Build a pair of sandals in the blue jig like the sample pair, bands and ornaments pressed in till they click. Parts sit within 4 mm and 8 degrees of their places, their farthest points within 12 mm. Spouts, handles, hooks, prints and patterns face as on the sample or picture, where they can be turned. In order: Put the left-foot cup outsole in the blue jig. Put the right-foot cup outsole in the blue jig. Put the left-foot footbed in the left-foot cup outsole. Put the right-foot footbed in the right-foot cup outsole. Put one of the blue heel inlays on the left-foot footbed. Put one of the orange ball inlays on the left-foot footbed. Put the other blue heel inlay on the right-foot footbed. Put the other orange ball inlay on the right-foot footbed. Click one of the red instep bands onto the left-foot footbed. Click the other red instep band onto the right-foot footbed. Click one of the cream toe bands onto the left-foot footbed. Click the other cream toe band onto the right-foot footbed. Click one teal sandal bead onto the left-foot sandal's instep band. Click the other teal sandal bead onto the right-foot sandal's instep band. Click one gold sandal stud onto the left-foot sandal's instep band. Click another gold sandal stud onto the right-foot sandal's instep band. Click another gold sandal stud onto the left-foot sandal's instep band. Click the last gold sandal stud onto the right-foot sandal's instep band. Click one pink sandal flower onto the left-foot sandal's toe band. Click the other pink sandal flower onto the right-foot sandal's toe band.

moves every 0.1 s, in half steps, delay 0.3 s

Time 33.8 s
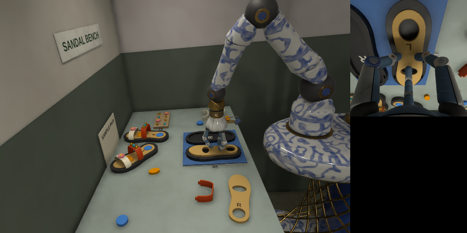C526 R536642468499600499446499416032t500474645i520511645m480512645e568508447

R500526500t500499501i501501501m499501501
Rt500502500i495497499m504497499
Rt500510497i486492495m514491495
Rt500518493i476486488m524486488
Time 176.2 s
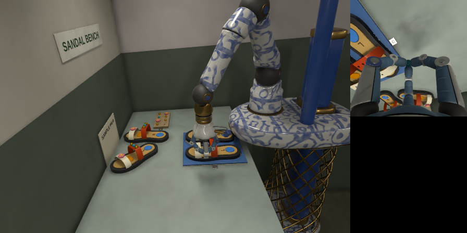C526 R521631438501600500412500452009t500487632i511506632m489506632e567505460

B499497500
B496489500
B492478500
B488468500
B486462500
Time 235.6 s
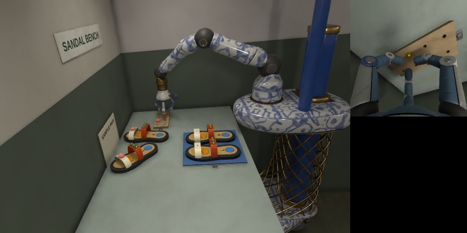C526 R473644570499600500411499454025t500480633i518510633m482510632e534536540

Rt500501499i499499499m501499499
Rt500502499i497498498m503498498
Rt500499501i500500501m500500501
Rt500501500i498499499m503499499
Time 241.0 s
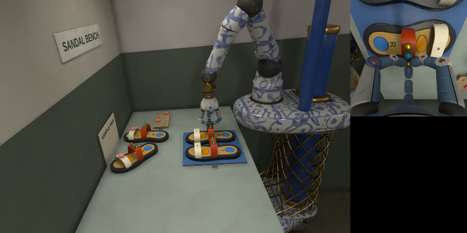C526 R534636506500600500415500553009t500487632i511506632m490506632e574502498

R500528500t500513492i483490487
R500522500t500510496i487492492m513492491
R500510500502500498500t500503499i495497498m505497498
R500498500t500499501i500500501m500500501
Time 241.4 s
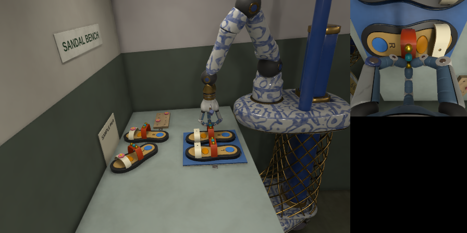C526 R534637506500600499415500553010t500487629i511507629m489506630e572503498

R500494500i501500501
Rt500498500i502501500m498501500
R500496500t500497500i502501500m498501500
R500494500t500496500i503502500m496502500
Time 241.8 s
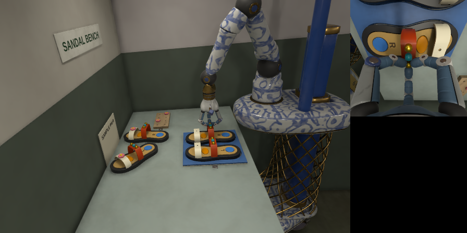C526 R534637506500600500415500553010t500487630i511507630m489506630e573503498

R500490500m496502500
R500488500t500497501i503502501m496502501
Rt500498502i503502502
Rt500498502m498501502
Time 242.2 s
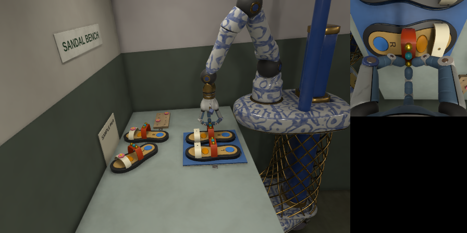C526 R534636506500600500415500553017t500483630i514508630m486508631e574503498

hold
Rt500499501m499501501
R496496503t500497500i502501500m497502500
R484484518500504500500t500492500i507504500m493504500
R471474538500508500500
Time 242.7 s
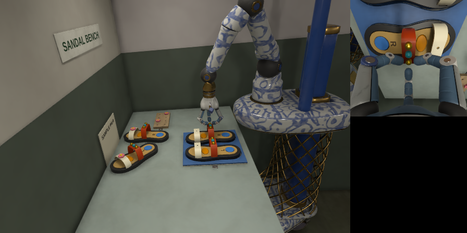C526 R534634506500600500415500553024t500480632i517510632m483510632e575502498

R452482563500512500500
R438494579500516500500
R431504586500518500500
R431508588500518502500
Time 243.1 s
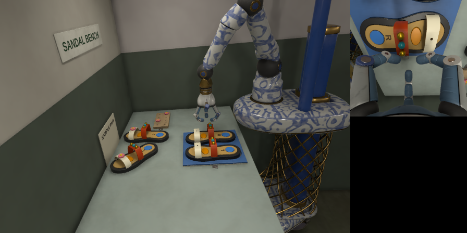C526 R530631512500600500418500557038t500472632i523514632m477513633e575501500

R431510588500518502500
R431510586500518502500
R429508588500518502500
R431508588500516502500e442548532
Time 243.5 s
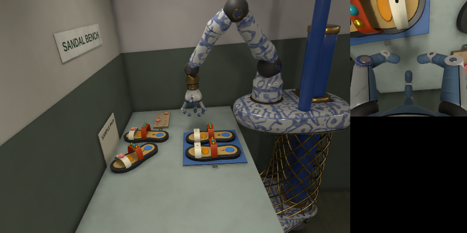C526 R516631528501600500425501566040t500472632i524514632m476514633e563506505

R431510586500516502500
R431510586500518502500
R431510588500518502500
R431510586500518502500
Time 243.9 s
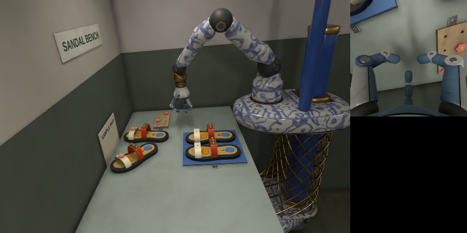C526 R499634550500600499435501576040t500472632i524514632m476514633e549516513

R431512584500518502500
R434516580500516502500
R446526566502512502500
R462532546502508502500
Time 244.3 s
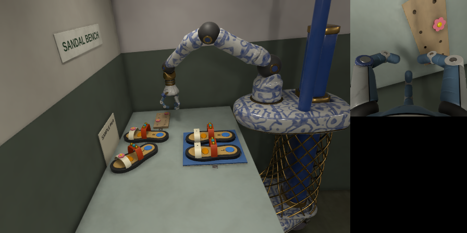C526 R484636568501600499446501584040t500472632i524514632m476514633e538529523

R481520521
R495506505501502504500
hold
hold
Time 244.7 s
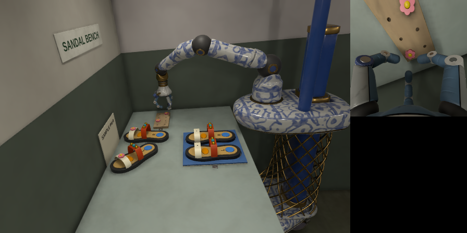C526 R475641581501600499453501588040t500472632i524514632m476514633e531543535

R498500500500500500500
hold
R500506500
R502518500
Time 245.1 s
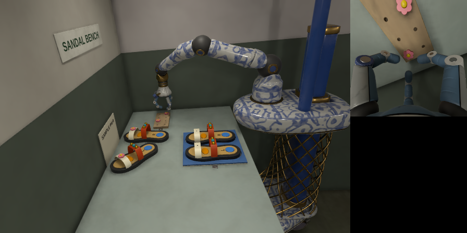C526 R474642581499600499454500589040t500472632i524514632m476514633e531543536

R502532502
R500546502
R500542500t500501500i499499500m501500500
R500526498
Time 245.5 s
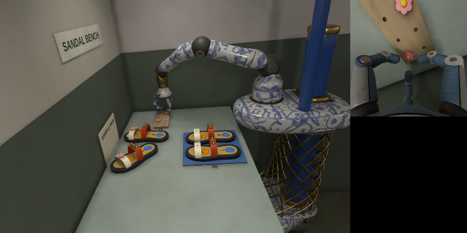C526 R474644581500600499454501589040t500472632i524514632m476514633e530545536

R500510500500500500500t500501500
hold
hold
Rt500502500i498499500m502498500
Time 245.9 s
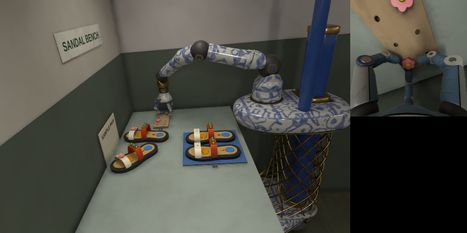C526 R474652581500600499454501589039t500472632i524514632m476514633e529549537

Rt500505500i496498500m504497500
Rm504497500
Rt500504500i496498500m504498500
Rt500503500i496498500m504498500
Rt500503500i496498500m504498500
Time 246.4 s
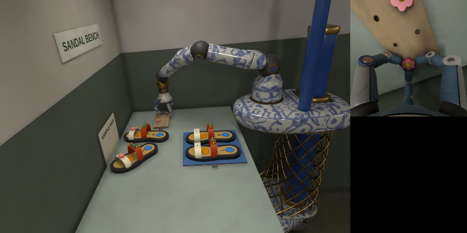C526 R474652581500600499454501589033t500476632i521512632m479512633e529550537

Rt500498500i496498500m500499500
Rt500500499i499499499m502499498
Rt500503498i496498497m505497497
Rm506497497
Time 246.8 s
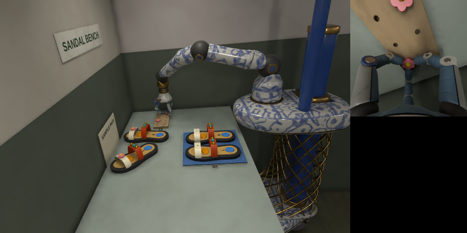C526 R474652581500600499454501589026t500479633i518511633m482511633e529550537

hold
Ri497498498m504498498
hold
hold
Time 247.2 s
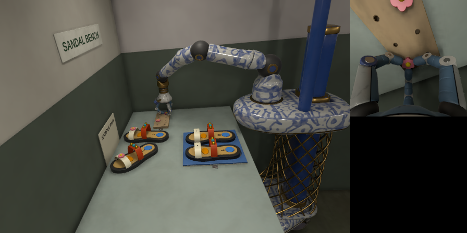C526 R474652581500600499454501589024t500479632i517510632m483510632e529550537

R500488500m504497497
R501476496i496498497
R509464477500504500500t500503498e506470471
R518458451500506500500i496498498
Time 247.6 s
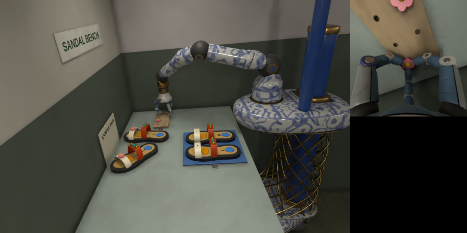C526 R474652581500600499454501589024t500479632i517510632m483510632e529550537

R526464426500510500500m505497498
R534476407500512498500t500504498i495497498m505497497
R537484398500514498500i495497497
R538488396500514498500
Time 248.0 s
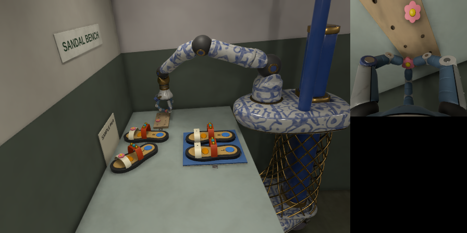C526 R476644574499600499457500590024t500479632i517509631m483509632e531543531

R538488396500514498500m505496497
R536488396500514498500e537468426
R536488396500514498500e541472428
R538490396498514498500e544474434
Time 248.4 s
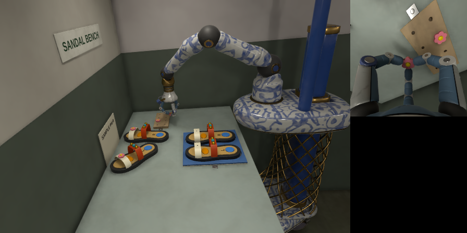C526 R483641555499600499465500594024t500479632i517509632m483509632e537531516

R539490398498514498500
R536490396500512500500
R536490396500512500500
R536488396500514498500
